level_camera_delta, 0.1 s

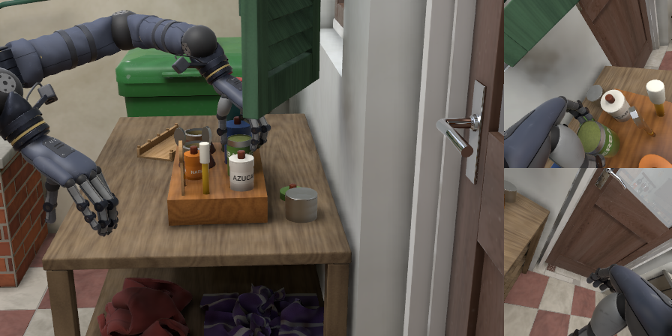R -268 441 975, 0 100 0, 96 0 -28, 87, tips 16 -4 124, 21 97 125, 4 98 125, -12 98 121, -28 98 106. L -31 459 1401, -1 100 1, -88 -1 48, 59, tips 16 -9 125, 24 -83 126, 7 -83 125, -10 -43 56, -22 -41 51. Base. Camera 1321, -1 35 94, 100 1 0

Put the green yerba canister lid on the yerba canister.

R500500500500500500501t500500500m500501500r500500500l500501500 L500501500500500500513t499506500i500493500m500493500r500502506l500501504 B500500500
